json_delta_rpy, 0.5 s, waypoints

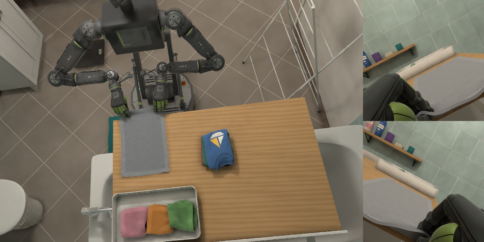R 424 -101 867, 57 23 -79, 81 0 59, 0, tips 15 38 125, 21 51 126, 3 51 127, -13 47 122, -28 49 109. L 419 58 866, 56 -24 -79, -82 -1 -58, 0, tips 14 -41 124, 22 -51 126, 2 -50 124, -13 -47 122, -28 -49 110. Base. Camera 1077 297 2248, -38 -7 -92, 8 99 -11

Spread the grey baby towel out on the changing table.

{"right": {"position": {"x": -5.3, "y": -0.6, "z": 3.1}, "rotation": {"roll": 0.0, "pitch": 17.1, "yaw": 0.0}, "thumb": {"thumb_x": 5.8, "thumb_y": 42.4, "thumb_z": -23.6}, "index": {"index_x": -1.6, "index_y": -22.0, "index_z": -11.2}, "middle": {"middle_x": 2.5, "middle_y": -15.0, "middle_z": -8.3}, "ring": {"ring_x": 0.1, "ring_y": -0.3, "ring_z": -0.1}, "little": {"little_x": 0.1, "little_y": 0.0, "little_z": 0.0}}, "left": {"position": {"x": -4.6, "y": -0.1, "z": 3.4}, "rotation": {"roll": 0.0, "pitch": 16.9, "yaw": 0.0}, "thumb": {"thumb_x": 6.7, "thumb_y": -38.0, "thumb_z": -22.1}, "index": {"index_x": -4.2, "index_y": 24.3, "index_z": -12.1}, "middle": {"middle_x": 2.6, "middle_y": 8.9, "middle_z": -5.3}, "ring": {"ring_x": 0.0, "ring_y": 0.2, "ring_z": -0.1}, "little": {"little_x": 0.1, "little_y": 0.0, "little_z": 0.0}}, "base": {"forward": 0.1, "left": 0.1, "turn_left": 0.0}}
